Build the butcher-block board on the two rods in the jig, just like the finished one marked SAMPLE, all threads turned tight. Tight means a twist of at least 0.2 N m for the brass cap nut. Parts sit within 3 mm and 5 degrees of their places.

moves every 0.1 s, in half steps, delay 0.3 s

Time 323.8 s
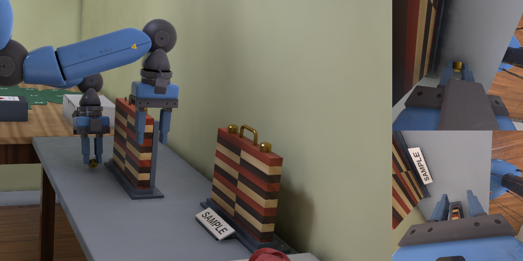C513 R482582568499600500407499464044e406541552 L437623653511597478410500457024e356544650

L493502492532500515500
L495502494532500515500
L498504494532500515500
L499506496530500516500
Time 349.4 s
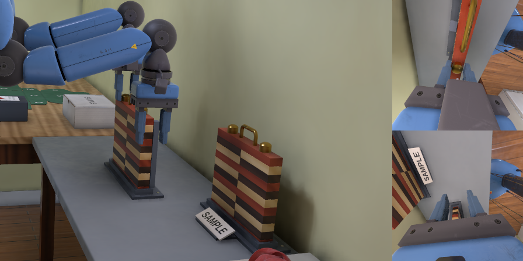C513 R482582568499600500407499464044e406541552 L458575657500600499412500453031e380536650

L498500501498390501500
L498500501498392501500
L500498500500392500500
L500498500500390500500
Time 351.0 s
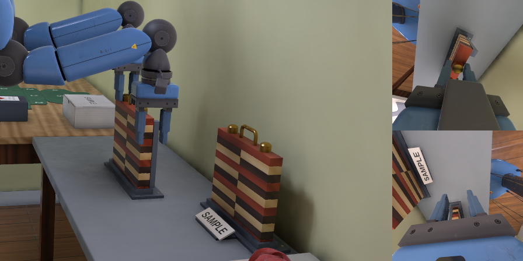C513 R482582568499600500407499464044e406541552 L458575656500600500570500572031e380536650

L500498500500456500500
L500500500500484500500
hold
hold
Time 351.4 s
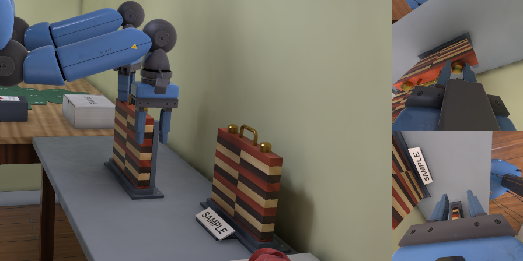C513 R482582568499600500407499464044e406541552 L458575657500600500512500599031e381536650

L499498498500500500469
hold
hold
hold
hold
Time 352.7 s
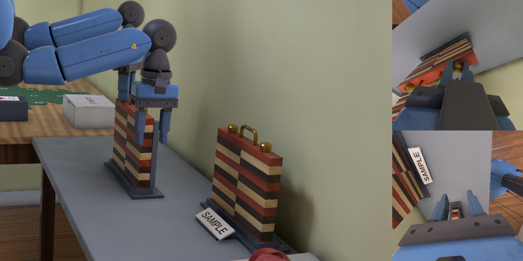C513 R482582568499600500407499464044e406541552 L458575657500600500543500590024e381536650

L499500498500610500500
L500500500500610500500
L500500500500610500500
L499500498500610500500
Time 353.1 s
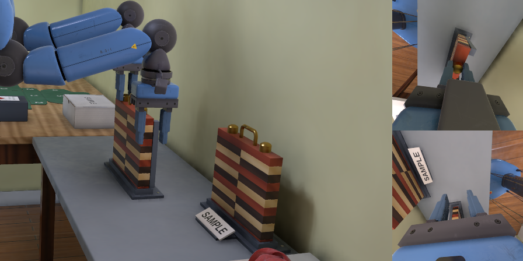C513 R482582568499600500407499464044e406541552 L458575657500600500596500529024e380536650

L499500498500608500500
L499500498500608500500
L499500498500610500500
L499500498500610500500
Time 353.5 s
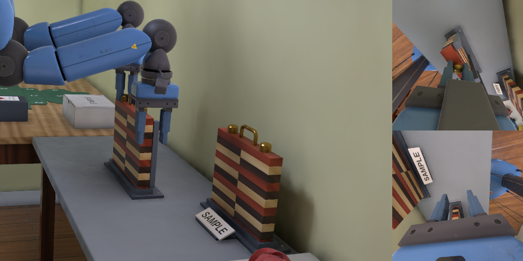C513 R482582568499600500407499464044e406541552 L458575657501600500591500458024e380536650

L500500500500610500500
L500500500498610501500
L498500501500610500500
L497500500500610500500
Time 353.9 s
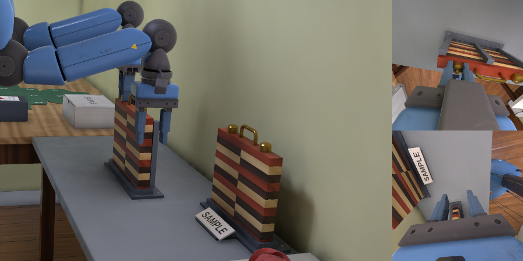C513 R482582568499600500407499464044e406541552 L458575656501600500529500404024e380536650

L497500500500610500500
L498500501500610500500
L498500501498608501500
L498500501498608501500
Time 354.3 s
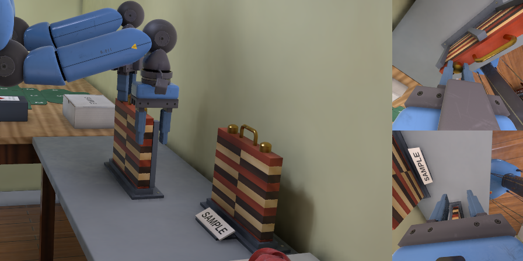C513 R482582568499600500407499464044e406541552 L458576656500600500448500414024e380536650

L498500501500610500500
L498500501500610500500
L498500501500610500500
L498500501500610500500
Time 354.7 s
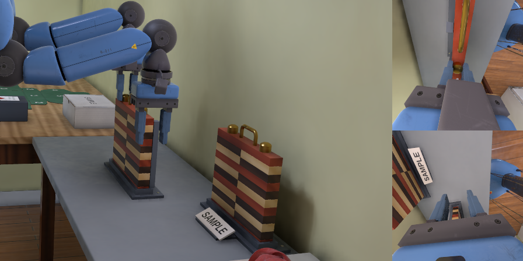C513 R482582568499600500407499464044e406541552 L458576656500600500400500491024e381536650

L498502501500608500500
L498502501500608500500
L498502501500596500500
L498500501500576500500
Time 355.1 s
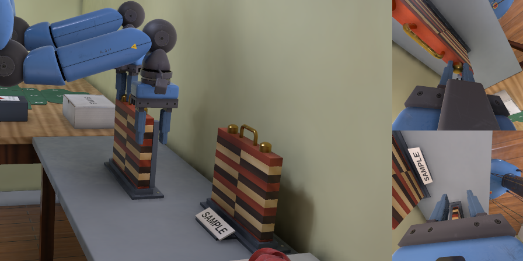C513 R482582568499600500407499464044e406541552 L458576656499600500427500568024e381536650

L500500500500544500500
L500500500500516500500
hold
hold
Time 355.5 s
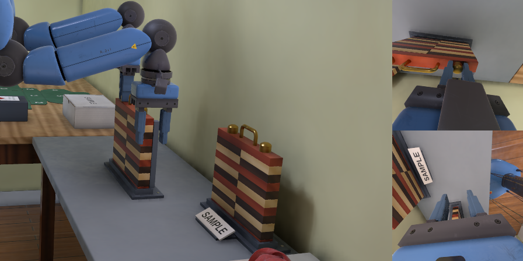C513 R482582568499600500407499464044e406541552 L458576656500600500474500597024e380536650

L500500500500500500510
L500500500500500500507
hold
hold
L500500500500490500500
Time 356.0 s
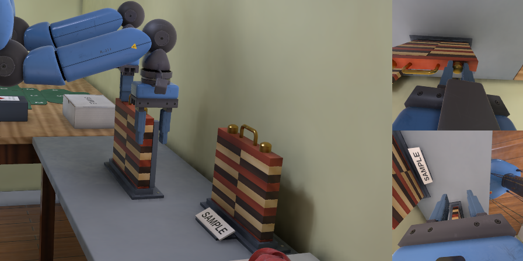C513 R482582568499600500407499464044e406541552 L458576656500600500476500597025e381536650

L500500500500464500500
L500500500500436500500
L498498501500410500500
L498498501500396500500
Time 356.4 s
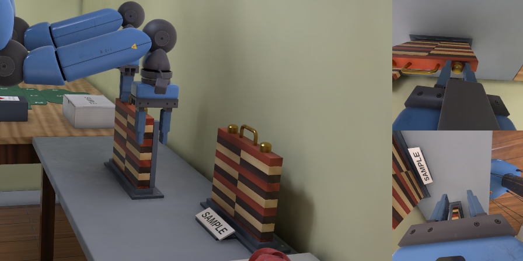C513 R482582568499600500407499464044e406541552 L458576656499600500469500595031e381536650

L500500500500392500500
L499500498500390500500
L499500498500390500500
L500500500500390500500
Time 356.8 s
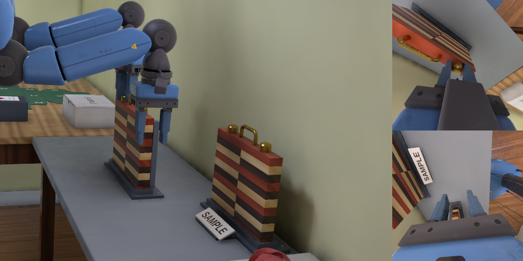C513 R482582568499600500407499464044e406541552 L458576657499600500421500562031e381536650

L500500500500392500500
L500498500500392500500
L500498500500390500500
L500500500500390500500
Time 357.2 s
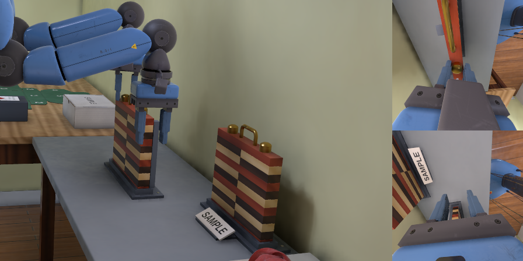C513 R482582568499600500407499464044e406541552 L458576657500600500404500472031e380536650

L500500500500390500500
L500500500500390500500
L500500500500392500500
L499500498498392501500
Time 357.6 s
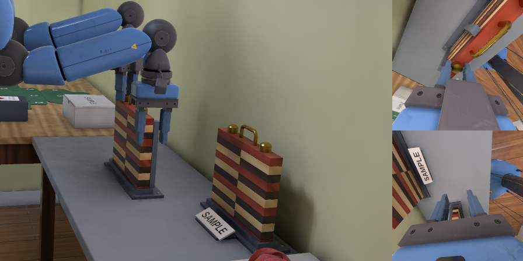C513 R482582568499600500407499464044e406541552 L458576657500600500456500410031e380536650

L499498498498390501500
L500498500500390500500
L500500500500390500500
L498500501500390500500
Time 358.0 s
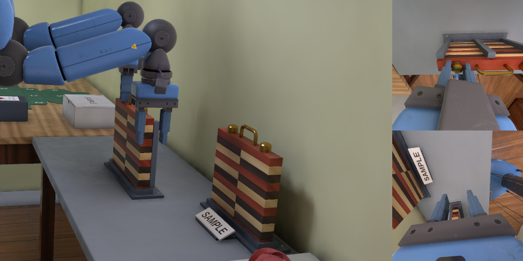C513 R482582568499600500407499464044e406541552 L458576656500600500527500404031e380536650

L498500501500392500500
L500500500500392500500
L500498500500390500500
L500498500500390500500
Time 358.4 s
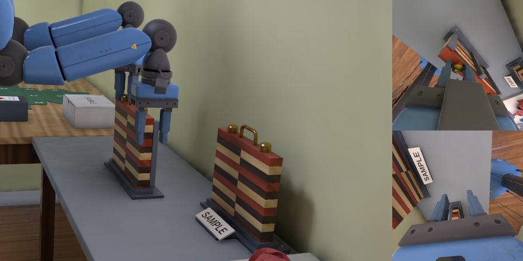C513 R482582568499600500407499464044e406541552 L458576657500600500594500466031e380536650

L500500500500390500500
L500500500500390500500
L500498500500392500500
L500498500500398500500
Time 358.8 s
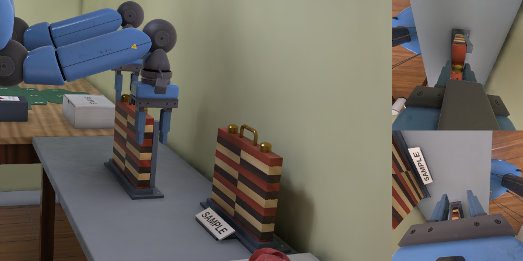C513 R482582568499600500407499464044e406541552 L458576657500600500588500547031e380536650

L499500498500414500500
L499500498500440500500
L500500500500470500500
hold
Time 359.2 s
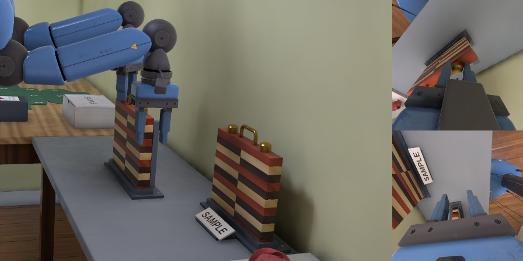C513 R482582568499600500407499464044e406541552 L458576657500600500536500593031e380536650

hold
L498500501500500500469
hold
hold
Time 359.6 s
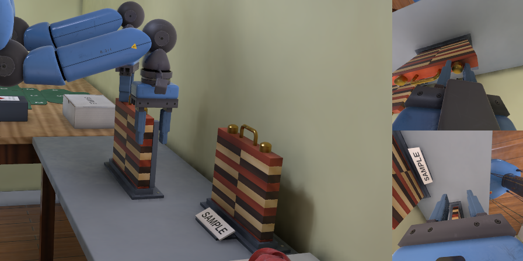C513 R482582568499600500407499464044e406541552 L458576657500600500508500600031e380536650

hold
L500498500500502500500
L500498500500524500500
L500498500500550500500
L500498500500576500500
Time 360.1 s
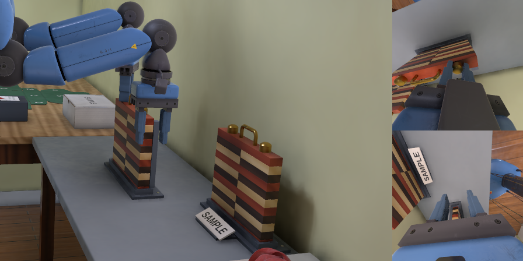C513 R482582568499600500407499464044e406541552 L458576657500600500508500600025e380536650

L500498500500598500500
L499498498500606500500
L499498498500608500500
L499498498500608500500
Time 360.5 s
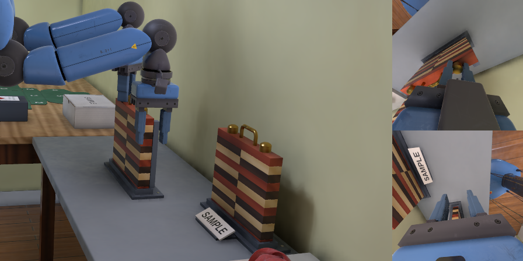C513 R482582568499600500407499464044e406541552 L458576657500600500551500586025e380536650

L499498498500608500500
L499498498500610500500
L499498498500610500500
L499498498500608500500
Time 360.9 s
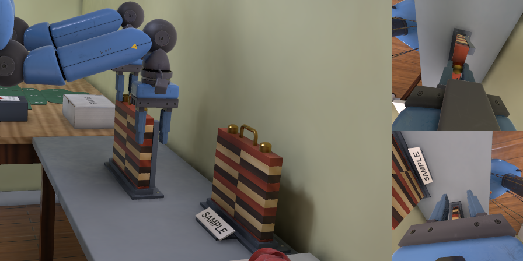C513 R482582568499600500407499464044e406541552 L458576657500600500598500521025e380536650

L499498498500608500500
L499500498500608500500
L500500500498608501500
L500500500498610501500
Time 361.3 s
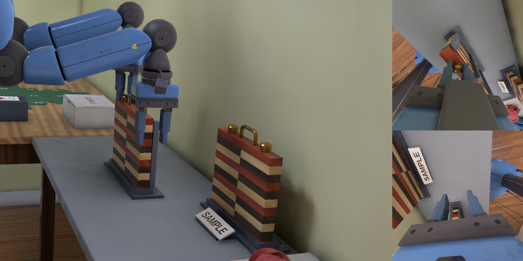C513 R482582568499600500407499464044e406541552 L458576657500600500587500450025e380536650

L499500498500610500500
L497500500499608498500
L497500500499608498500
L498500501500608500500
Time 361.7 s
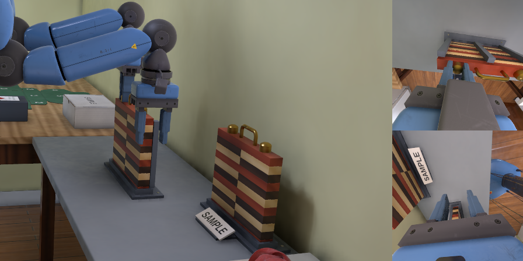C513 R482582568499600500407499464044e406541552 L458576657500600500511500401025e380536650

L498500501500608500500
L498500501500608500500
L498500501500610500500
L498500501500610500500
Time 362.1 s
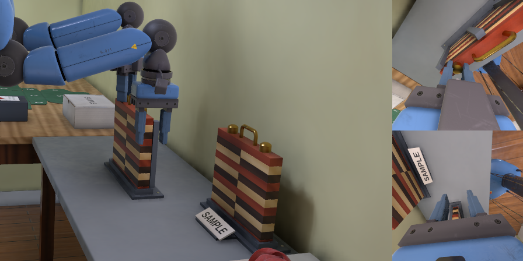C513 R482582568499600500407499464044e406541552 L458576656500600500443500418025e380536650

L498500501500610500500
L498500501500610500500
L499500498500610500500
L499500498500610500500
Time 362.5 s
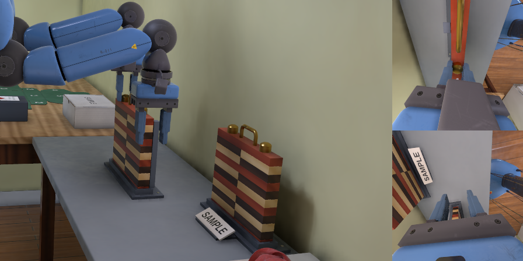C513 R482582568499600500407499464044e406541552 L458576657500600499400500497026e380536650

L499500498500610500500
L499500498500596500500
L498498501500574500500
L498498501500546500500
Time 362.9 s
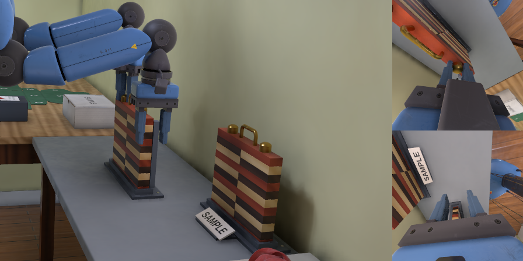C513 R482582568499600500407499464044e406541552 L458576657500600500430500572026e380536650

hold
hold
hold
hold
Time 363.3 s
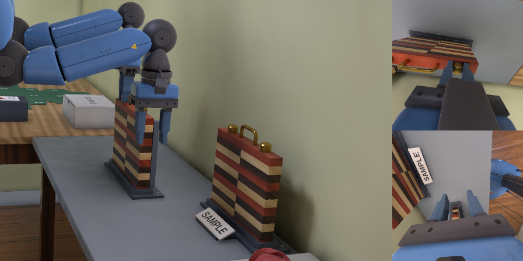C513 R482582568499600500407499464044e406541552 L458576656499600500469500595025e380536650

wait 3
L500498503500502500510
L500498503500502500507
hold
hold
L500500500500492500500
L499500498500470500500
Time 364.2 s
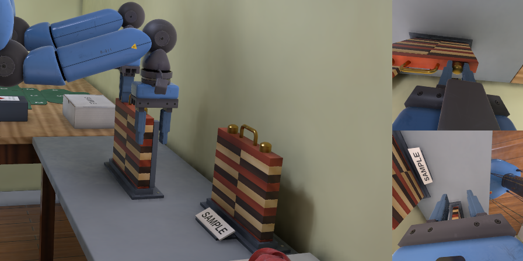C513 R482582568499600500407499464044e406541552 L458576657499600500471500596033e381536650

L499498498500446500500
L499498498500426500500
L500500500500420500500
L500500500500430500500
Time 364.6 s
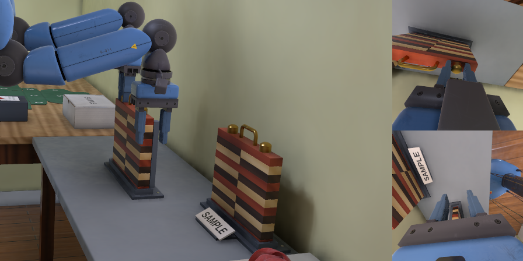C513 R482582568499600500407499464044e406541552 L457576657499600500450500587032e380536650

L500500500500448500500
L500500500500474500500
hold
hold
